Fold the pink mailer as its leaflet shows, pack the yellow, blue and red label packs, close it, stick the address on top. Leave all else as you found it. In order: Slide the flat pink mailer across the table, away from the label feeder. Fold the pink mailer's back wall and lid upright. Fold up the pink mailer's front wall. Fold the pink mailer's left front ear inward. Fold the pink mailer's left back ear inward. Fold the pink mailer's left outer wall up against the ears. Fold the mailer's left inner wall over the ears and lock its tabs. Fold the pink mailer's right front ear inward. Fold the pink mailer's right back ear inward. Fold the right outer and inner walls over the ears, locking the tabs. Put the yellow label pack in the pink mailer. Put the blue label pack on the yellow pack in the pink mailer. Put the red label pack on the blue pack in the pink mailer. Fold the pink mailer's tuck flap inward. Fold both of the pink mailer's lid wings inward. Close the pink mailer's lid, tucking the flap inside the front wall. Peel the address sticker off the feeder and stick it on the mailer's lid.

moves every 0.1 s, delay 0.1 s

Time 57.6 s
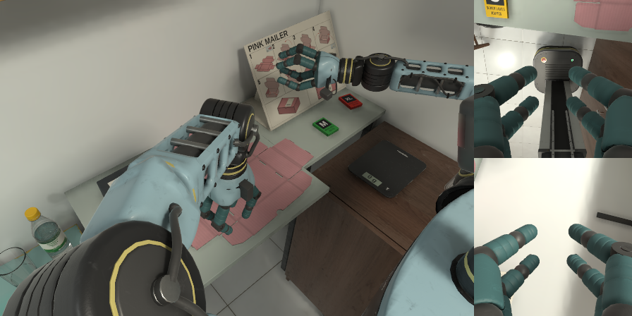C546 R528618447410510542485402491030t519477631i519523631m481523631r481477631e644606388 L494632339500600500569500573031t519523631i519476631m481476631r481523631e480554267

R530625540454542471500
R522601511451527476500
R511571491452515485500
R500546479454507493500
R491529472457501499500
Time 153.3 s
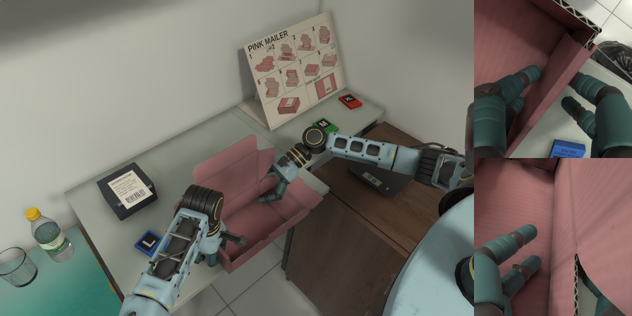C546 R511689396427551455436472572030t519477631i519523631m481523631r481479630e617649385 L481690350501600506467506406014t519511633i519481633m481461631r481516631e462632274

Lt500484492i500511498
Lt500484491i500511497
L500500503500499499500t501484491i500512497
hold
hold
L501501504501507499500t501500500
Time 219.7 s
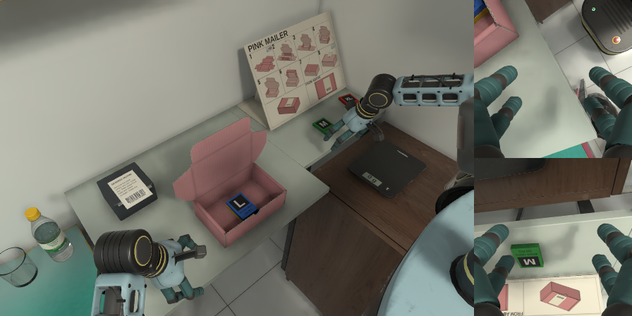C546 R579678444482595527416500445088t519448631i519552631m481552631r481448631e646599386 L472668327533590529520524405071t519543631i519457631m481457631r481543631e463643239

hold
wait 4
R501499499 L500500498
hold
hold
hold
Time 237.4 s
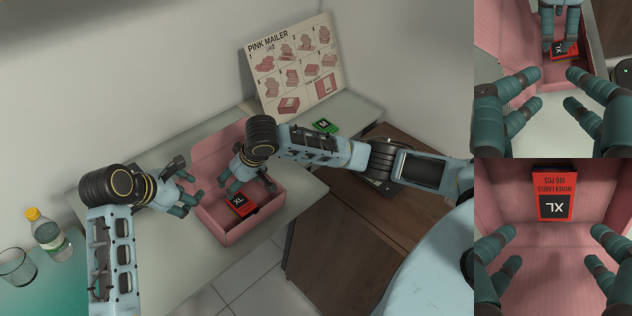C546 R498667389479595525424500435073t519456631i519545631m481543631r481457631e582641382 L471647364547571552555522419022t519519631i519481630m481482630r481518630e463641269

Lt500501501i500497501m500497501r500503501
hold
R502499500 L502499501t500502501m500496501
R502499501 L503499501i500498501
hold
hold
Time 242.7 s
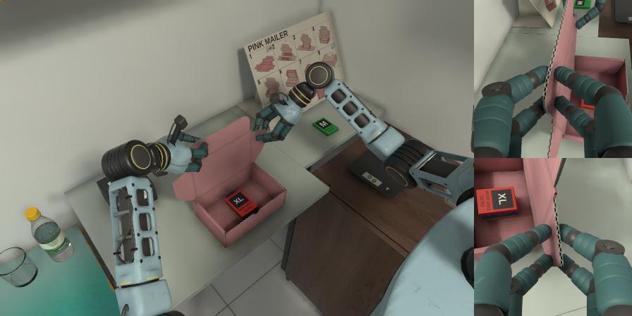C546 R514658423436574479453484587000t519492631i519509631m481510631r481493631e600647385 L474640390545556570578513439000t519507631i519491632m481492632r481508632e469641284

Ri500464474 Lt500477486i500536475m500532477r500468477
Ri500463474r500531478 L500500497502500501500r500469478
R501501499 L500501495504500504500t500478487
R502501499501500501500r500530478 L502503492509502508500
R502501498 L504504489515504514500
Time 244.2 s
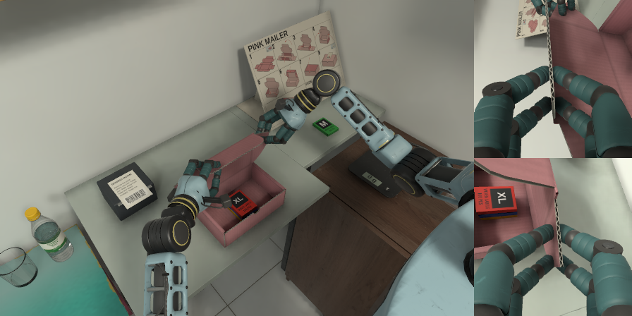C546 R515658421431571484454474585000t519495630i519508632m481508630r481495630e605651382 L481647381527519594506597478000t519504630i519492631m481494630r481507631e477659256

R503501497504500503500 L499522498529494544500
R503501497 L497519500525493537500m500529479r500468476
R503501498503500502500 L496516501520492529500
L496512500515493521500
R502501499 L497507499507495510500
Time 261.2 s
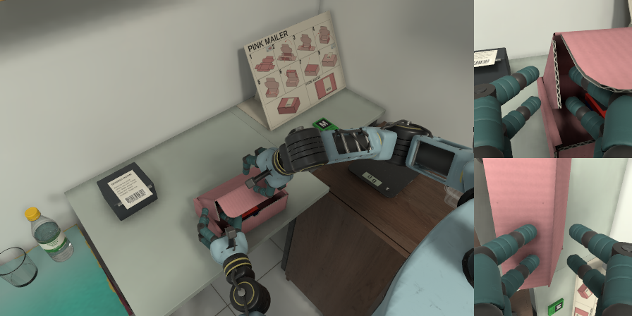C546 R510654382464583543447444564031t519476631i519524631m481523631r481477631e593635390 L483673367462504592592504538040t519528631i519473631m481473631r481527631e512672240

hold
hold
hold
L502499497
L510498483e519498485
L515496469498502502500e521493470
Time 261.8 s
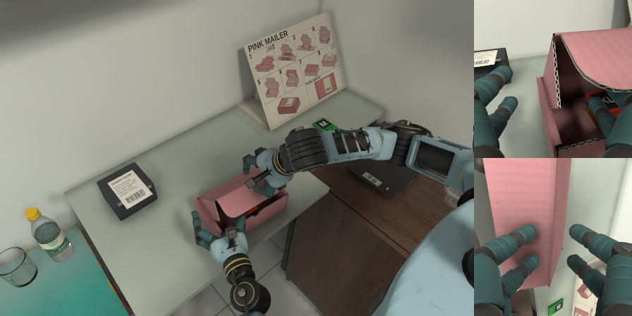C546 R510654382464583543447444564031t519476631i519524631m481523631r481477631e593635390 L484673366462504592592504538080t519548631i519452632m481452631r481548631e512672239

L502488464492508506500e472482461
L481482467485515511500e414462462
L464477481478521515500e367436478
L454477495473525518500e357410499
L451480511469526521500e376402521
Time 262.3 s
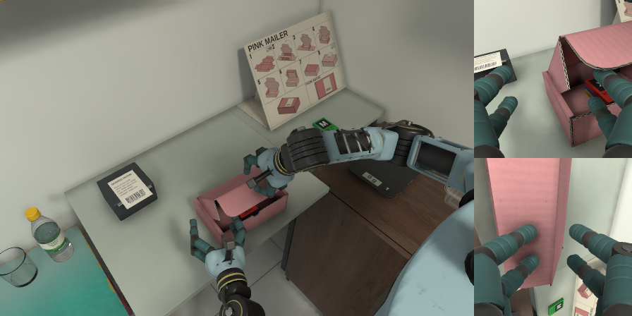C546 R510654382464583543447444564031t519476631i519524631m481523631r481477631e593635390 L482669356473512595595516525080t519548631i519452631m481452631r481548631e496663227

L452483524468525523500e407411538
R502500500 L456485536468524525500e435429554
L462486547469524525500
L468486556469526526500
Rr500498500 L473486563468527526500
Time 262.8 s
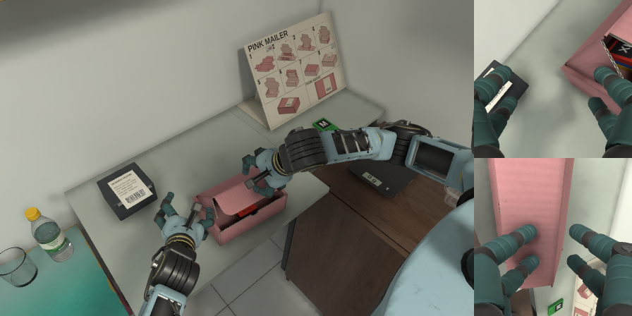C546 R509654382464583543447444564031t519476631i519524631m481523631r481477631e593635390 L464664368496549587586547478081t519548631i519452631m481452631r481548631e457632247

L482488568469527525500
L494493574471526524500
Rr500499500 L513500574476521519500
L533508571484514514500
L547516561491507508500
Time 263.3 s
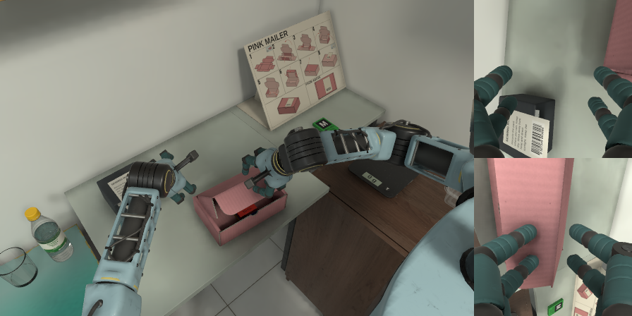C546 R509654382464583543447444564031t519476631i519524631m481523631r481476631e593635390 L458663392502576565558552437081t519548631i519452631m481452631r481548631e459624279

L552523549e543499558
Rr500499501 L546528532
L534531513
L521527500
hold
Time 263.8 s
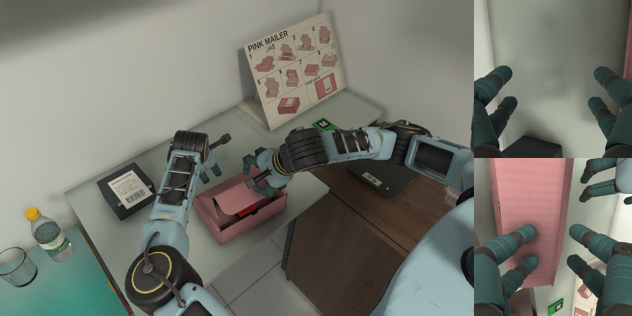C546 R510654382464583543447444564031t519476631i519524631m481523631r481476631e593635390 L474672410501582558550549429081t519548631i519452631m481452631r481548631e472623301

L504509496
hold
hold
Lr500505499
Lr500506499
R500505499501502501500 Lr500507499
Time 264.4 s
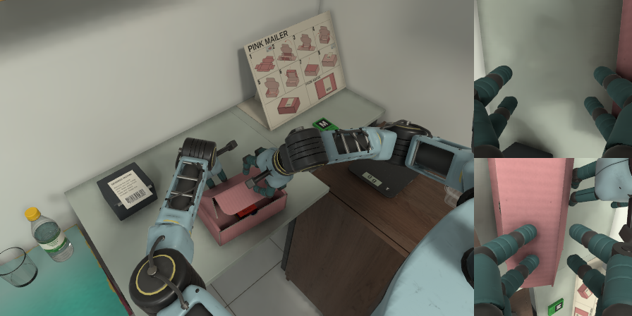C546 R510654382464583543447444564031t519476631i519524631m481523631r481476631e593635390 L477676409501582558550549429081t519548631i519452631m481452631r481544632e473625301

R498514498502506501500 Lr500508499
R497522498503508503500r500499500 Lr500509499
R496528498505508504500 Lr500510499
R497530499507506505500 Lr500511498
R498531500508504506500 Lr500511498
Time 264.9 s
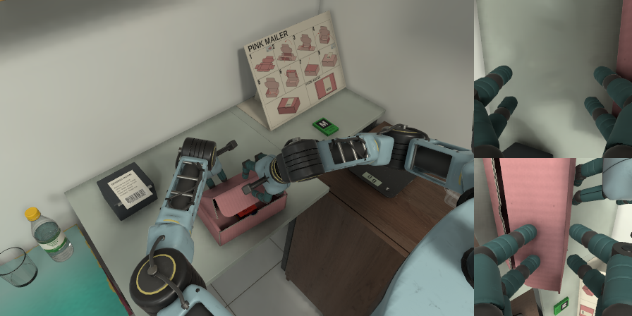C546 R509659382466581548452441566031t519476631i519524631m481523631r481478631e592638389 L477676409501582557550549429081t519548631i519452631m481452631r481544632e473625301

R499531500508502506500 Lr500512498
R500531500e510509497 Lr500512498
R501526499r500498501 Lr500513498
R501518500
R500510500 Lr500514498
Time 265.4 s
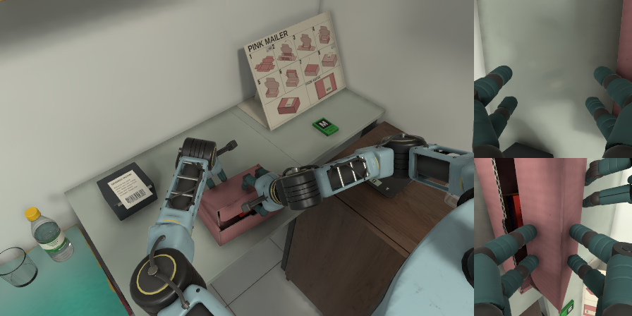C546 R509671381463575555459433562031t519476631i519524631m481524631r481476631e595642387 L477676409501582558550550429081t519548631i519452631m481452631r481545631e473625301

Rm500500501 Lr500514497
Ri500499500r500501500 Lr500514497
L501502498r500515497
Rm500499500
R500501500498500498500t500493500i500507500m500506500r500494499 L495492500501500501500t500489500i500511500m500511500r500492500
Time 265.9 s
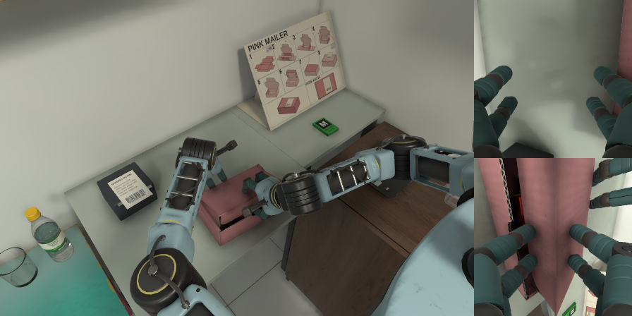C546 R509673381463574555459433562032t519476631i519524631m481524632r481475632e595643387 L477676409501582558550550429081t519548631i519452631m481452631r481546631e473625301

R502502498494500496500t500492500i500508500m500508500r500493499 L486473502503501503500r500490500
R503502496489500493500t500492500i500508500m500508500r500493499 L472459495506501507500t500489500i500511500m500511500r500489500
R504502494487500491500m500505499 L460455478510499511500t500489500i500511500m500511500r500489500
R504502493485500490500t500499500i500501500r500496500 L453462459514496515500t500488500i500512500m500512500r500488500
R503502494485500490500t500502500i500498500m500500499r500499500 L450472443517492519500t500488500i500512500m500512500r500488500
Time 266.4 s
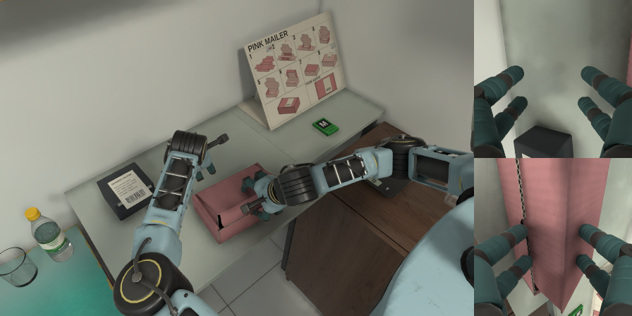C546 R509673380468582547454443568050t519467631i519534631m481534631r481469631e595643387 L468665407495578563546558432052t519533632i519465632m481465631r481535631e469622298

R503503494485500490500m500497500r500501501 L453483435519487523500t500489500i500513500m500512500r500488500e464505423
R503503495485500490500t500502500i500494500m500495500r500502501 L459494430521483526500t500494500i500506500m500506500r500494500
R503505495485500491500i500494500m500495500 L466504430523480528500t500496500i500506500m500506500r500494500
R503509496485500491500t500501500i500493500m500495500 L471511431525478529500t500495498i500507498m500507498r500493498
R503513496488500493500m500495500r500501500 L475524444526479528500t500498499i500502499m500502499r500499499
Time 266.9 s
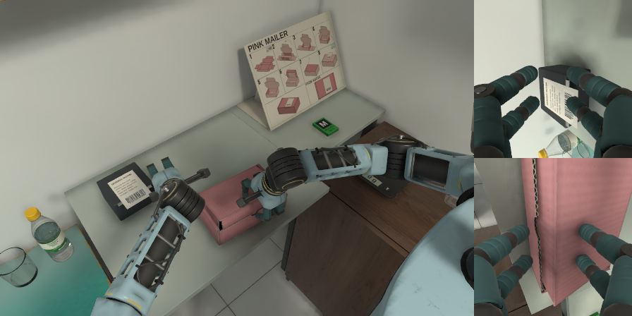C546 R511675378480593530448464577047t519469631i519533631m481533631r481469631e592642386 L450660382459553575533585458027t519521632i519478632m481478631r481522631e456625269

R504517496492500495500i500494499 L478542463526483526500t500500499i500501500m500501500r500499500e517545476
R504516496m500496500 L480552485523489522500t500502501e522544499
R503512497i500495499m500498500 L481551505517494516500e521536516
L485538514510498510500e518525521
L491523512505500505500
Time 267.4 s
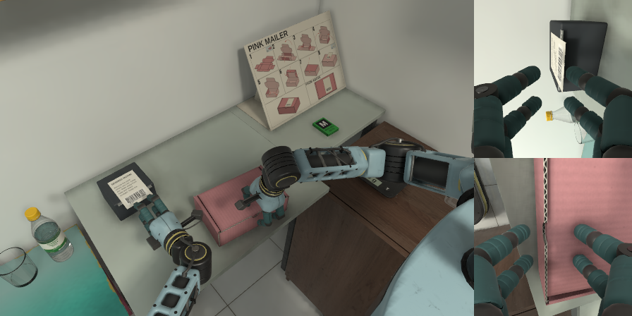C546 R512680376485596522446474580043t519470631i519529631m481530631r481470631e592644385 L439676373435513575509599490025t519520631i519480631m481480631r481520631e462642261

hold
Ri500498500
hold
hold
Ri500498500m500497500
hold
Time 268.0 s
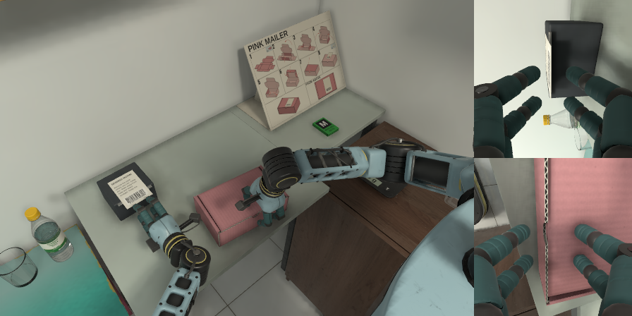C546 R512680376485596522446473580043t519470631i519529631m481531631r481470631e592644385 L438679374435511575507599492025t519520631i519480631m481480631r481520631e464644263

hold
L501499501
Ri500499501
hold
Rm500496500 L500500501
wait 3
R501484512498500498500t500505500i500494500m500493500r500506500 L495499507
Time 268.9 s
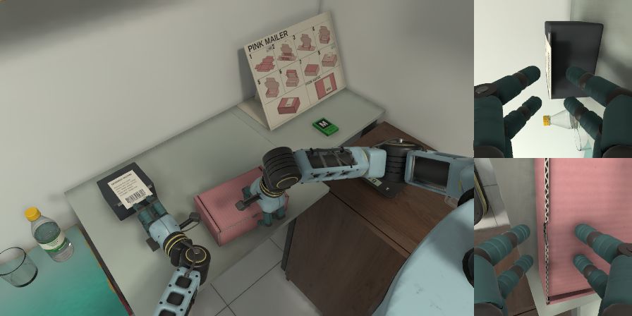C546 R512680376485596522446473580043t519470631i519529631m481530631r481470631e592644385 L438679375435511575507599492025t519520631i519480631m481480631r481520631e464644264

R501467526497500497500i500495500m500494500 L488499515
R502458547495500496500t500505500i500494500m500494500 L483499521
R503461562494500496500t500505500i500494500m500494500r500506500 L482499522
R504467573493500496500t500505500i500494500m500495500r500506500 L488499516
R503471573493500496500t500505500i500494500m500495500r500506500
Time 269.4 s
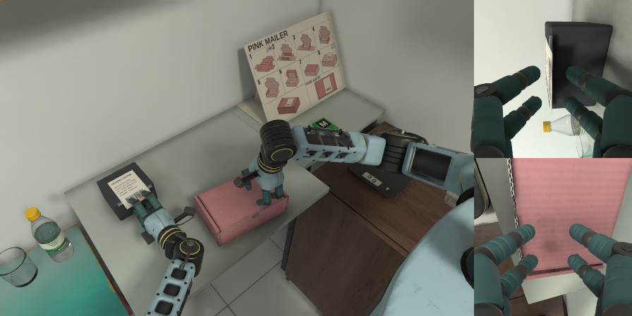C546 R512670388488598518445479581031t519476631i519523631m481523631r481476631e591638388 L433679380435511575507599492025t519520631i519480631m481480631r481520631e465644268

R503479554t500505500i500494500m500495500r500506500 L498499503
R502487531t500505500i500494500m500495500r500506500
Rt500505500i500494500m500495500r500506500
Rt500506500i500494500m500495500r500506500
Rt500505500m500495500r500506500
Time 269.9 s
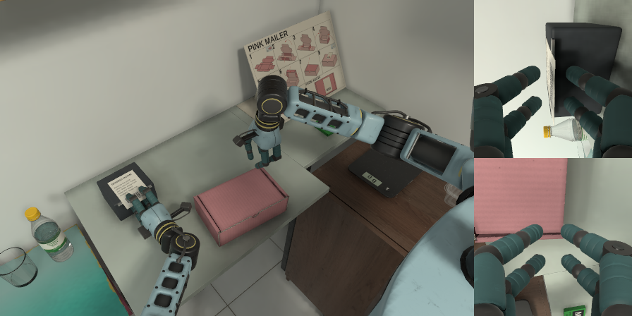C546 R512663407492599511445486582015t519483631i519515631m481516631r481484631e589631391 L431679383435511575507599492025t519520631i519480631m481480631r481520631e466644270

R501500499500500500500t500501499i500498499m500498499r500502499
R501500499t500505498i500491497m500491497r500509497 Lt500494500i500506500m500505500r500495500
Rt500503499i500496498m500496498r500504498
Rt500507498i500491496m500491496r500510496 Lt500494500i500506500m500505500r500495500
Rt500509496i500487493m500487494r500514493 Lt500494500i500506500m500505500r500495500
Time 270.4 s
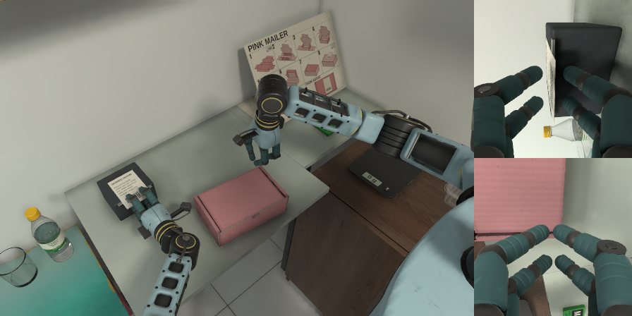C546 R512663407492599511445486582001t519490630i519507630m481508629r481493630e589631391 L431679383435511575507599492017t519516631i519483631m481483631r481517631e466644270

Rt500509496i500487494m500487494 Lt500494500i500506500m500505500r500495500
Rt500496501i500505502m500505502r500496502 Lt500494500i500506500m500505500r500495500
Rt500499501i500501501m500501501r500500501 Lt500494500i500506500m500505500r500495500
Rt500499501i500501501 Lt500494500i500506500m500505500r500495500
Rt500502500i500497499m500496499r500504499 Lm500505500r500495500
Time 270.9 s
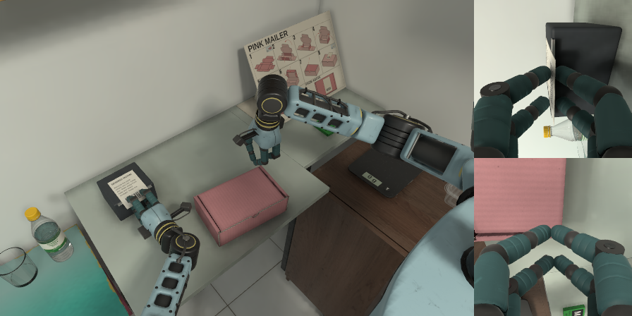C546 R512663407492599511445486582000t519491630i519506629m481509630r481493630e589631391 L431679383435511575507599492001t519508631i519491631m481489631r481511631e466644270

Rt500506498i500492497m500491497r500508496 Lt500498499i500502499
Rt500499501i500504502m500502501r500496501 Lt500493496i500511495m500509496r500492496
Ri500505502 Lt500487493i500520489m500517491r500484491
Lt500484491i500525485m500522486r500479487
hold
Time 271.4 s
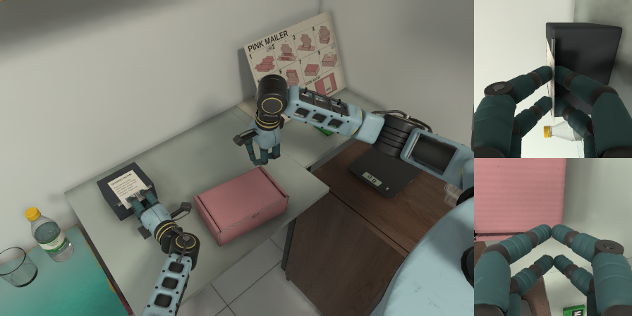C546 R512663407492599511445486582000t519491631i519507630m481509630r481492630e589631391 L431679383435511575507599492000t519505631i519493632m481493631r481506630e466644270

hold
L504493496m500520488
L507486492r500481489
L512477486e490491486
Re500496502 L519471480e488489482
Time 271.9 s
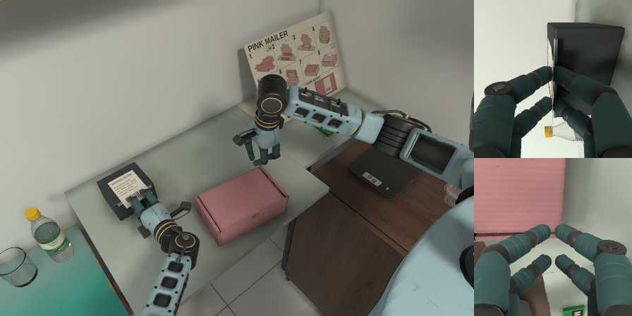C546 R512663408492599511445486582003t519490631i519510631m481510631r481490631e589631391 L432677382435511575507599492000t519504631i519494631m481494630r481505630e464643268

L530470481
L543474485500501500500
L559482492499503500500
L571490498499504499500e507509507
L579495502499505499500e512513516
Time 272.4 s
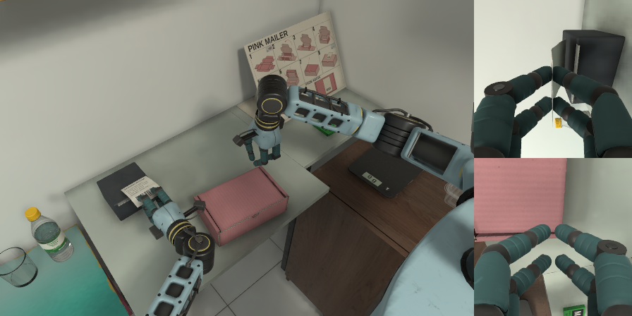C546 R512663407492599511445486582003t519490631i519510631m481510631r481490631e589630392 L447668376436512576508599491000t519504631i519494631m481494630r481505630e463642264

L583498504499505499500e516516521
L584499504498505499500e520519525
L584499504498506499500e523520527
L583499504498506499500e527520529
L583500504498506499500e530520531
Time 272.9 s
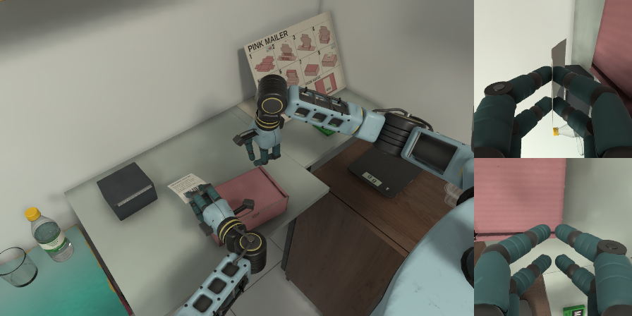C546 R512663407492599511445486582003t519490631i519510631m481510631r481490631e590630392 L475667378441514579508599488000t519504631i519494631m481494630r481505630e468647270

L583500504499505499500e535519532
L579500504499505499500e536517531
L559499502499504499500
hold
hold
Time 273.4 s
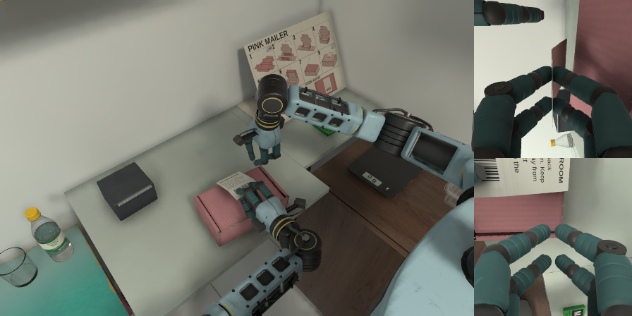C546 R512663407492599511445486582003t519490631i519510631m481510631r481490631e589630392 L505668381447517583509599486000t519504631i519494631m481494630r481505630e480654282

L504499499i500525485r500482490
hold
hold
hold
hold
hold
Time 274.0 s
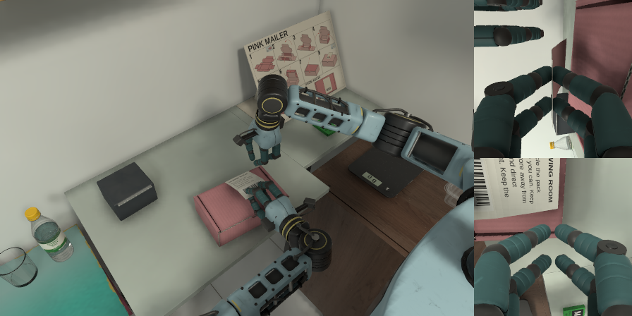C546 R512663407492599511445486582003t519490631i519510631m481510631r481490631e590630392 L509668381448517583509598485000t519504631i519494631m481494630r481505630e482655283

L500500498
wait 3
L500504499494500496500
R497500497 L500508499489500493500
R482506487496501497500 L500510500484500490500
R465514476492503495500 L500509500483500490500
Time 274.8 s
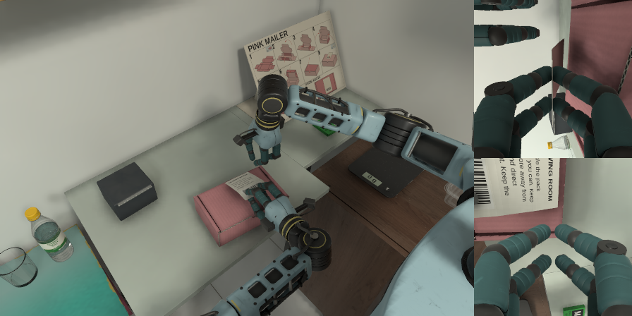C546 R512663407492599511445486582003t519490631i519510631m481510631r481490631e589630392 L509669381448522583512597481000t519504631i519494631m481494630r481505630e482655283

R459523470490503493500 L499507499483500490500
R463530472491503494500 L499505499483500490500
R476531481 L500503499484500490500e500495509
R488529489 L501502500484500490500
R497525495 L502501500485500491500
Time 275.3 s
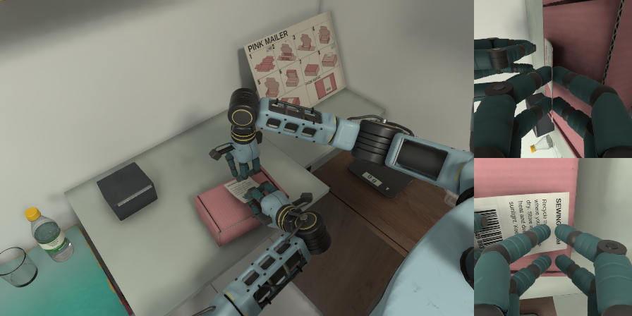C546 R500671398500600501447500585003t519490631i519510631m481510631r481490631e574629384 L508673381453547575525588460000t519504631i519494631m481494630r481505630e482655285

R500521498 L501501500485500491500
R501514499 L501501500
L501501500494500496500
R501510499 L501500499
hold
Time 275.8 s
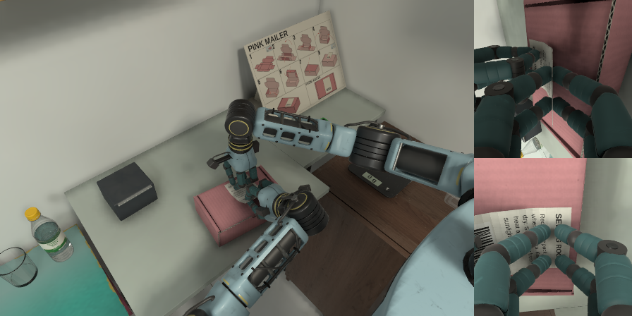C546 R499677398499600500447499585003t518490631i519509630m481510630r481490631e574631383 L509674381458563565534578446000t519504631i519494631m481494630r481505630e483653288

Rm500501501
Ri500502501
Rm500501502 L500500500
Ri500502502r500499501 Li500525484r500483491
hold
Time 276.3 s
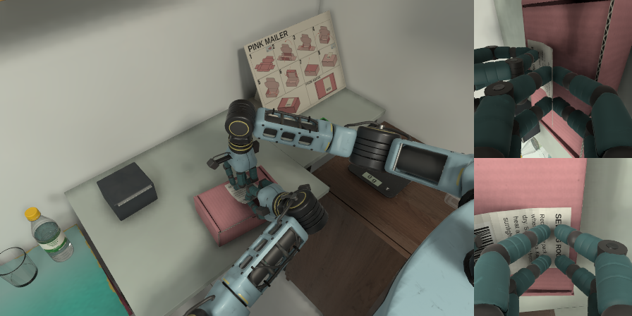C546 R499677398499600501447499585003t518490631i519509630m481509630r481490631e574631383 L509674381459564565534577446000t519504630i519494631m481494630r481505630e483653288

hold
Ri500503502 L500500500
Rm500502502
Ri500504502 Lt500486492
Lt500487492i500524484m500519488r500484491
Rm500503502 Li500523485m500518489r500485492
Ri500505502 Lt500495497i500510494m500508495r500494496
Lt500502500i500497500m500497500r500502500
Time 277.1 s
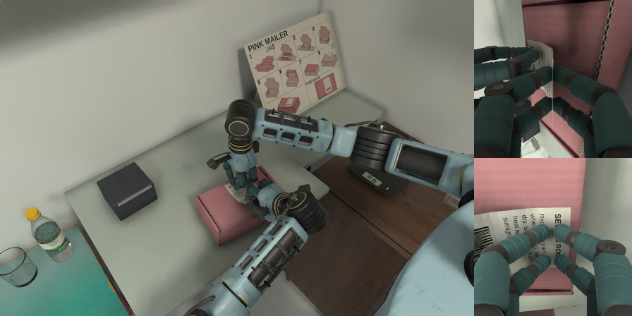C546 R499677398499600501447499585003t518490631i519509631m481509631r481490631e573631383 L509674381459564565534577446000t519505630i519494631m481494630r481505630e483653288

Lt500505500i500494500m500495500r500505500
Lt500507500i500493500m500493500r500507500
Ri500506502m500504502 Lt500515501i500486501m500487501r500515501
Lt500522500i500482500m500483501r500523500
Lt500521500i500486500r500522500
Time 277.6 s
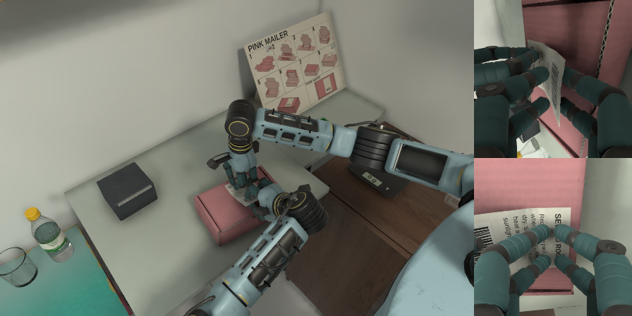C546 R499677398499600501447499585003t518490631i519509631m481509631r481490631e573631383 L509674381459564565534577446010t519513631i519487631m481487630r481512630e483653288

Lt500516499r500518499
Ri500507503 Li500497500r500512499
Rm500505503 Lt500505500i500499500m500500501r500505500
Lt500497500i500505499m500505499r500494500
Ri500508503 Lt500490499i500512497m500513497r500485498
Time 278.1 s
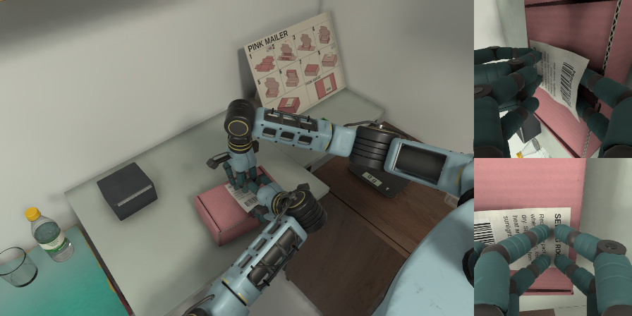C546 R499677398500600500447500585003t518490631i519509631m481509631r481490631e573631383 L508674382459563565534577447036t518528630i519477630m481477631r481528630e483653288

Lt500486497i500520494m500520493r500478495
Rm500506503 L500500499t500500501i500494501m500494501r500502501
Ri500508503 Lr500510503
Li500485504r500516504
Lr500512502
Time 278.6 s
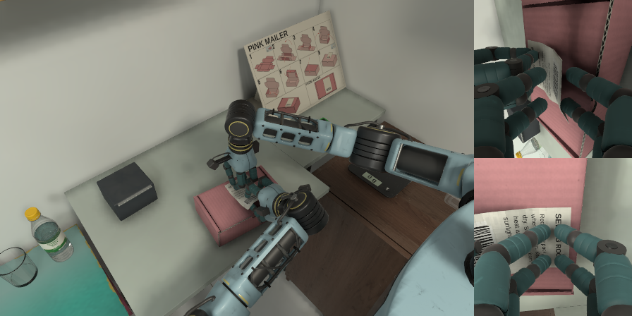C546 R499677397499600501447499585003t519490631i519509631m481509631r481490631e573631383 L509674381459564565534577446024t518522630i519482629m481482629r481519630e483653288

Rt501500501i500509503m500506503 Lr500508501
Lt500501500
hold
Rm500506503 Lm500499500
L503499495r500504500
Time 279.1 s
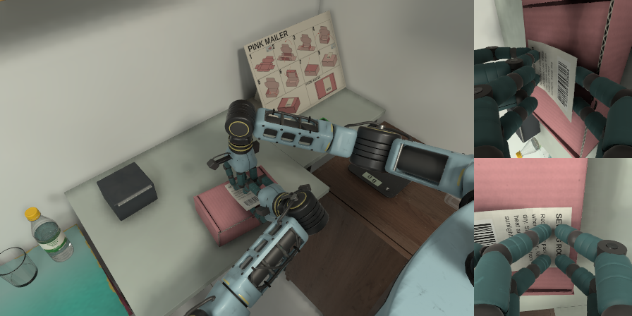C546 R499677397499600501447499585002t519491631i519510631m481510631r481490631e573631383 L509674381459564565534577446035t518525631i519475631m481475631r481527632e483653288

Rt500498500 L508497485r500503500
L509494473499501499500
Ri500509503 L504490462498502497500r500499500
R502503498 L488487456497504494500r500496500
R504491494 L465486454496506491500e461491449
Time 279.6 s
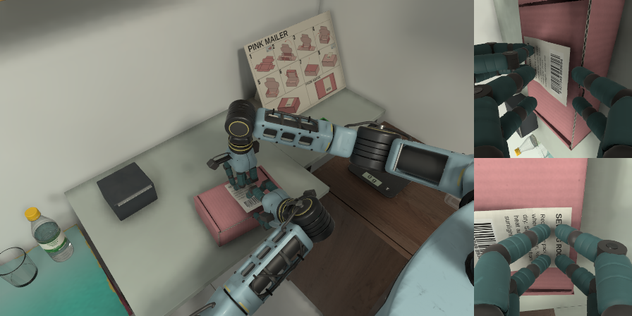C546 R499677397499600501447499585004t519490631i519510631m481510631r481490631e573631383 L511672373461565565534576445035t518526631i519475631m481474631r481530632e480655282

R509488486m500506503 L446485455494507488500e452480436
R515490475 L435483455492508486500
R517500473i500496499m500498499 L431481457490507484500
R514514479t500501500i500493498m500495498 L429480460487507483500
R509519489 L426480466484506481500
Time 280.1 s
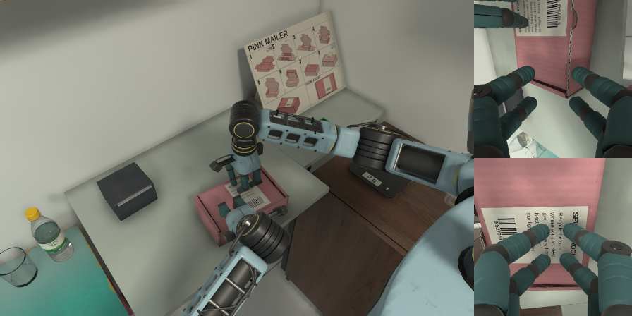C546 R502675392499600501447499585012t519489631i519518634m481515634r481490632e577634384 L493667357477575562540565436035t518526631i519474631m481474631r481526632e466648262

Ri500495498m500497498 L423480472481505479500
R503503496 L436482480484504482500
R505491493m500499499r500500499 L459486488489502487500
R510487485i500497500m500498500e506497505 L481491494
R517489475i500498500e513496509
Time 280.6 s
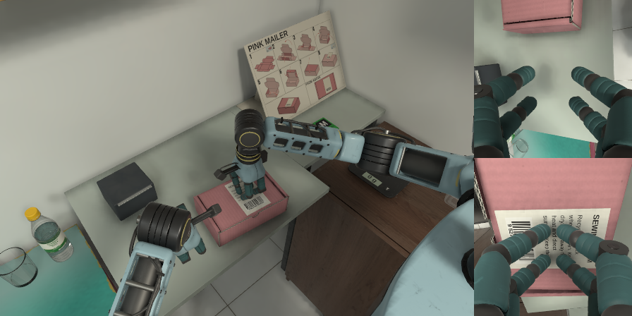C546 R504677388500600501447499585004t519490631i519510631m481511631r481490631e580636384 L467661346502589545549539422035t518526631i519474631m481474631r481526632e458634248

R518501474i500499500m500499500e515494511
R514514480i500501500e513498507
R508518490i500501500e507500503
R504514496
Rm500501500
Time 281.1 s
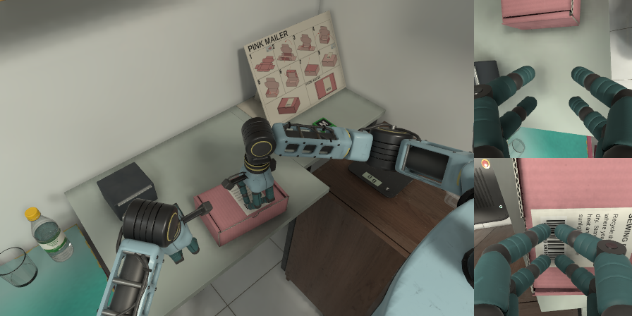C546 R509678381500600501447499585003t519490631i519509631m481509631r481490631e584635387 L466660345503590544549537421035t518526631i519474631m481474631r481526632e458633248

R502508499t500499500
hold
hold
Rm500501501
Rr500501501
Rt499498501i500501502m500501502
L501500501
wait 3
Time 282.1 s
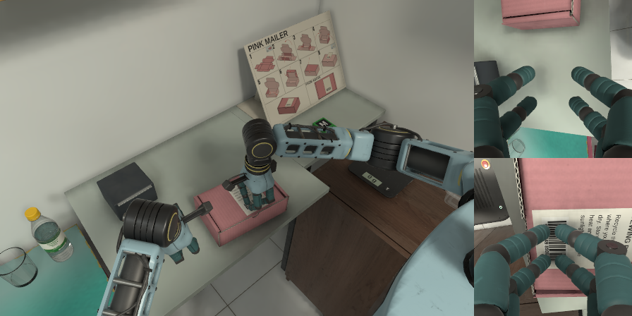C546 R509678381499600501447499585004t518489631i519510631m481510631r481490631e584635387 L466660345503590544549537421035t518526631i519474631m481474631r481526632e458633248

R506487502499499501500t500492500i500509501m500509501r500493500
R513468506500498503500t500479499i500523500m500524500r500479499e514485513
R530459517502497508500t501476499i500531499m500531499r500475499e539480523
R547461525504495513500t501484499i500519499m500519499r500482499
R561470532505494517500t500494500i500507499m500507499r500492500
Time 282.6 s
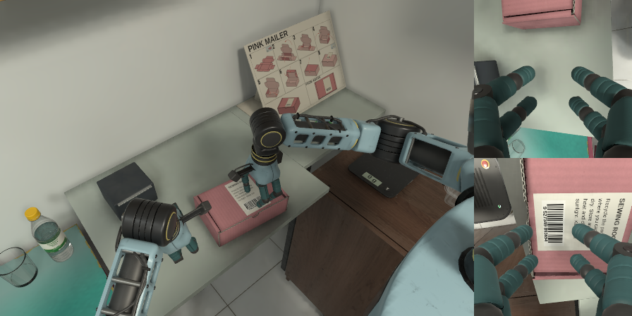C546 R513670384495600502446496584046t518469631i519531632m481532632r481471631e588632390 L466660346503590544550537421035t518526631i519474631m481474631r481526632e458633248

R567477536505493519500i500499500m500499500
R569481537505493520500
R565483536505493519500t500501500m500498500
R549487526504495513500i500499500 L500500500
R529491515503497507500
